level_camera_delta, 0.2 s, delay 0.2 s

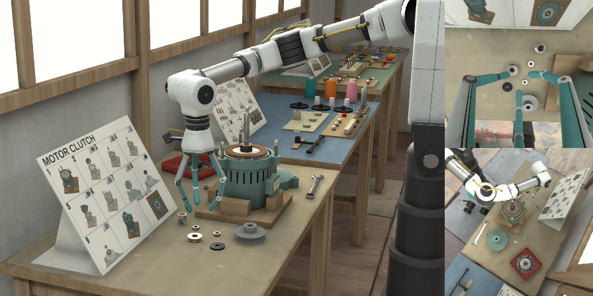R -55 608 1480, 2 100 0, 75 -1 66, 48, tips 0 -30 199, 26 15 200, -26 15 200. Base. Camera 696, 0 29 96, 100 -1 0

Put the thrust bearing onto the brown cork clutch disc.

R487556481500497502501t500500500i500500500m500500500 B500500500
